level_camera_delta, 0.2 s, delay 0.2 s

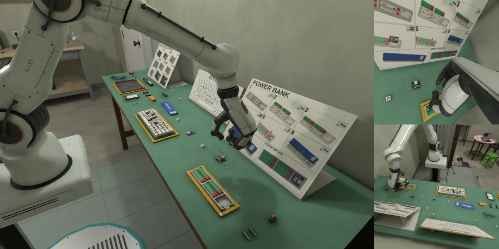R 123 439 613, -38 92 11, 87 39 -30, 11, tips 24 41 154, 25 85 156, 9 62 104, -14 57 93, -30 55 84. Base. Camera 557, -2 50 86, 100 3 0

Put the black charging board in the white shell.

R507500519501434502494t500506500i499500501m500500501r500500502l501500501 B500500500
